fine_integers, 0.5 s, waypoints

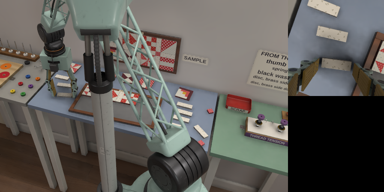R 413 641 31, 0 0 -100, 26 -97 0, 88. Base. Camera -488 -31 972, 72 20 -67, 30 -95 3
41328,64076,3116,31134,4057,28,8835,0,0,0

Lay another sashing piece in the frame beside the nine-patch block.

41245,64041,2992,31124,4194,38,7129,1,-6,0
